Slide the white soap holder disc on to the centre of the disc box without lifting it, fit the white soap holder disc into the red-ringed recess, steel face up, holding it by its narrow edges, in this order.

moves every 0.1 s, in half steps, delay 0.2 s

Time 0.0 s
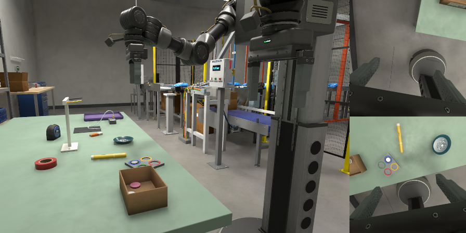C511 R461509447500600500468500595110e519477493 L546516357500600500468500595110e591420327

hold
R500504500 L500504500
R500514500e500514500 L500512500e500514500
R499528502e500528500 L500526500e500528500
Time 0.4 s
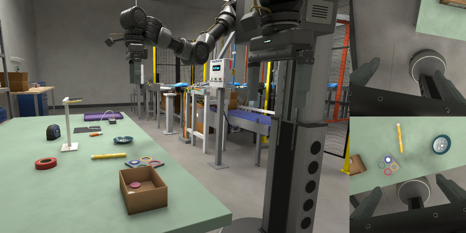C511 R461509447500600500468500595110e519477493 L546516357500600500468500595110e591420327

R499540502e500542500 L500540500e500540500
R500550500e502546501 L498550499e498548499
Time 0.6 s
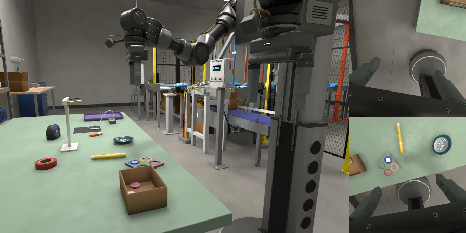C511 R462511447500600500468500595110e519478494 L546517357500600500468500595110e591421327

R500556500e501548502 L499556502e498552501
R500550500e501544502 L499550502e498546499
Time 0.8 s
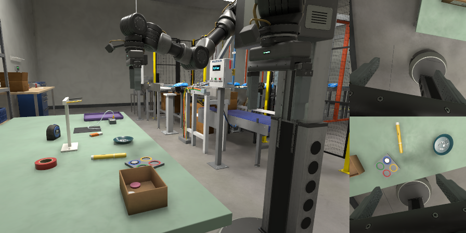C511 R461515447500600500468500595110e519482494 L546522357500600500468500595110e591425327

R500542500e500542500 L502544501e500542500
R500540500e500544500 L502542501e500542500
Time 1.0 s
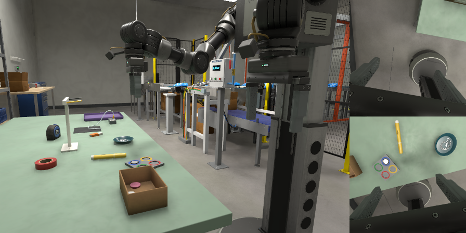C511 R461521447500600500468500595110e520487494 L545528357500600500468500595110e591431327

R500542500e500546500 L502542501e502546501
R500544500e500546500 L500542500e500546500
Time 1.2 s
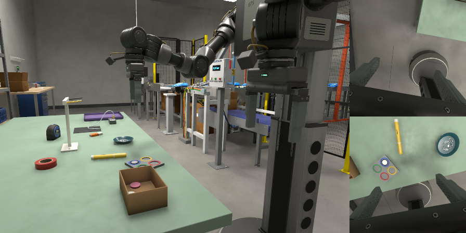C511 R461527447500600500468500595110e520494494 L545533357500600500468500595110e590437327

R500546500e500546500 L500546500e500546500
R500546500e500546500 L500546500e500546500
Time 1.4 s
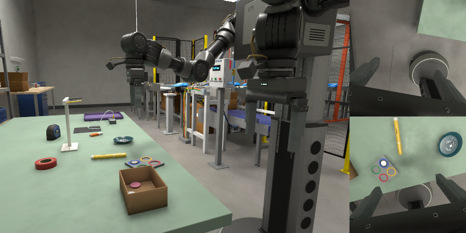C511 R461530447500600500468500595110e520496494 L545537357500600500468500595110e591440327

R499546502e500546500 L500546500e500546500
R499544502e500546500 L500544500e500544500
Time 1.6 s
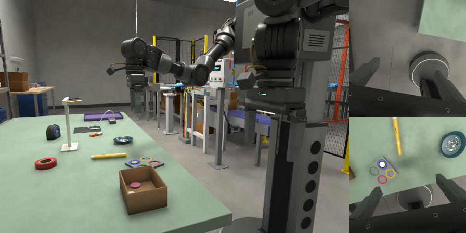C511 R461536447500600500468500595110e520503494 L545543357500600500468500595110e591447327

R502542501e500546500 L500542500e500544500
R502534501e499544498 L499534502e502540499
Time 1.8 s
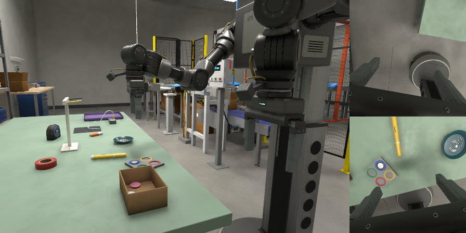C511 R461540447500600500468500595110e520506494 L545546357500600500468500595110e591449327

R500524500e499532498 L501524502e502530499
R500510500
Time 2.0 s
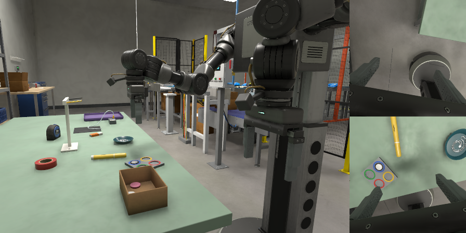C511 R462545447500600500468500595110e520512494 L545551357500600500468500595110e591456327

hold
L500500500
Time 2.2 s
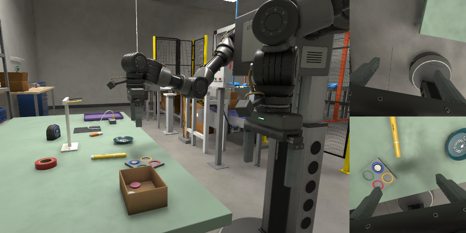C511 R461546447500600500468500595110e519514493 L546553357500600500468500595110e591457327

hold
hold
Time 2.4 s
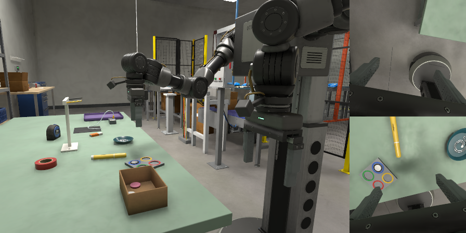C511 R462546447500600500468500595110e519514493 L546552357500600500468500595110e591457327

R499502502 L496500501500500500487
R493500511499502502500 L476500506
R488500520499504504500 L451500513499498502465
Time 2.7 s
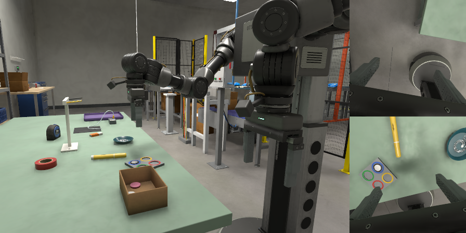C511 R462546447500600500468500595110e519514493 L546553357500600500468500595110e591457327

R479500530498506506500 L419500521499498504500
R476502535498506506500 L398498526499498504468
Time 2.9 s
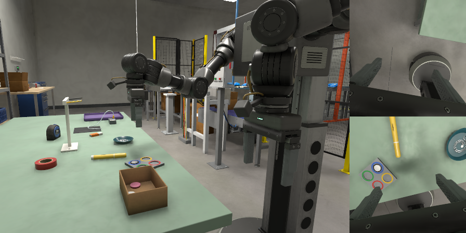C511 R461546448500600500469500595110e519515494 L544553357500600500468500595097e589457327

R472500542498508506500 L389498528497498503500
R468500547498508508500 L388498529497496503468
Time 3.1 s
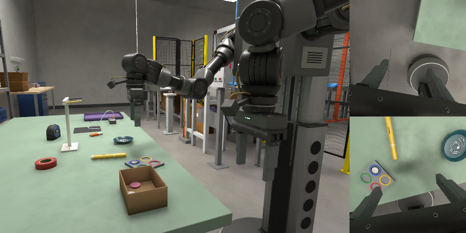C511 R459546450498600500471500596110e519516496 L536553359499600500468500595074e583458329

R467500553498508508500 L388498529498496506500e413498553
R466500555498508508500 L386498529498498506470e413498559
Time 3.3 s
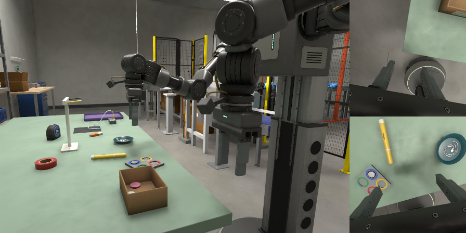C511 R457546455495600499473500596110e518517498 L525552362498600499467500594051e573458334

R467500551 L389498528498498506500e419500563
R469500545499502502500 L391500526499498504486
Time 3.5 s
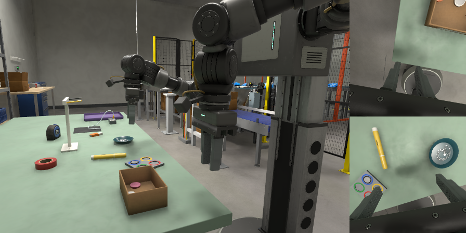C511 R453546460493600498476500597110e518518502 L514552365497600499465500594028e564458339

R473500536 L394498525498498506500
R479500532 L400500524497498503500
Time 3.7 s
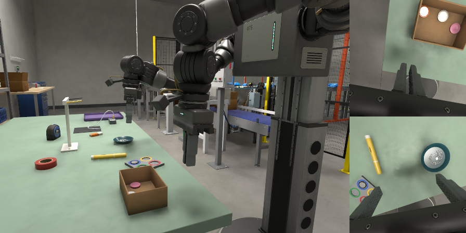C511 R450546465491600498478500598110e517519505 L502552368495600498465500594003e556458346

R485500525 L418498521497498503500
R489500518 L440498515
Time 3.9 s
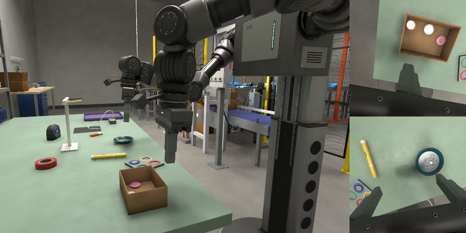C511 R447546469490600498478500598110e515519507 L491552370494600498464500593000e548459353

R495500511 L469500506
L489500501
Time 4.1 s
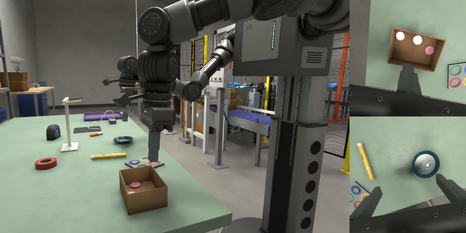C511 R445546472490600498478500598110e514519508 L482552373493600497463500593000e541460361

hold
hold
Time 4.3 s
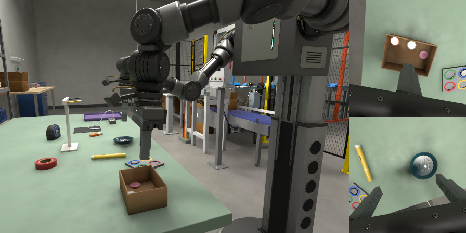C511 R444546473491600498478500598110e514519508 L478552374493600497463500593000e539460365

hold
L490516497
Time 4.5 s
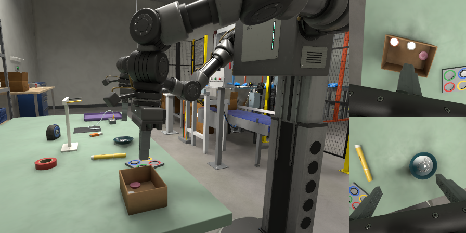C511 R444546473490600498478500598110e514519508 L478552374493600497463500593000e539460365

L481536495
L471560492499500502500
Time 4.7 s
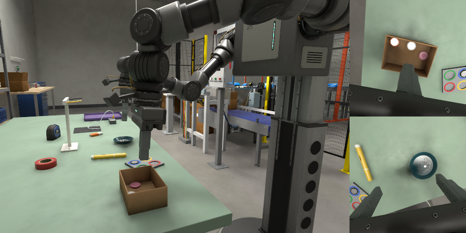C511 R444546473490600498478500598110e514519508 L478552374493600497463500593000e539460365

L465572492499500504500
L471572492
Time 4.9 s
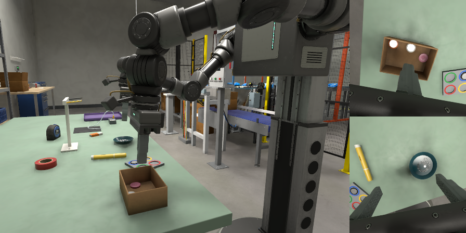C511 R445546473490600498478500598110e514519508 L476555373493600497463500593000e537463368

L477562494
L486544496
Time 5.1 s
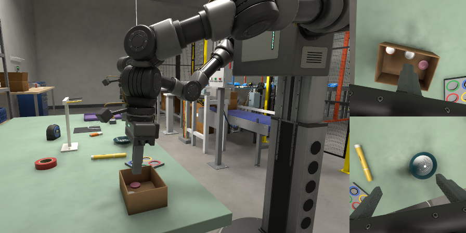C511 R444546473490600498478500598110e514519508 L473562372492600497463500593000e535469374

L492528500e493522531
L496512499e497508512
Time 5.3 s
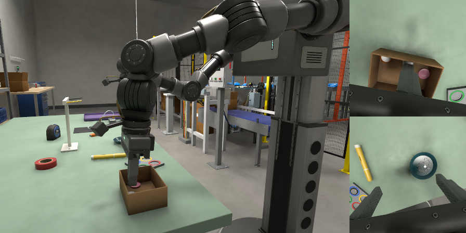C511 R444546473490600498478500598110e514519508 L470569371492600497463500593000e532475381

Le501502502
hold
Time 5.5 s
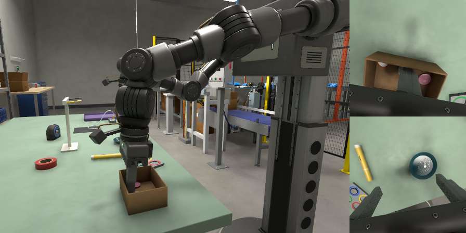C511 R444546473490600498478500598110e514519508 L469572372491600497463500593000e532478385

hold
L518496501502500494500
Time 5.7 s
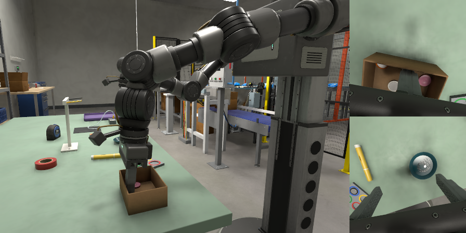C511 R444546473490600498478500598110e514519508 L469573371491600497463500593000e531478385

L541492501505500491500
L556494499506500487500
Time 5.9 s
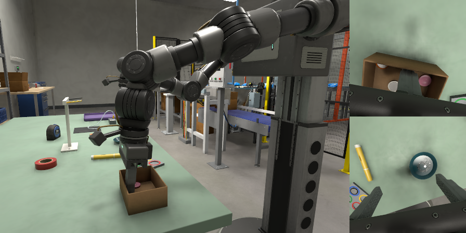C511 R444546473490600498478500598110e514519508 L469573371491600496463500593000e531478385

L562500500505500489500
L549506501503500490500
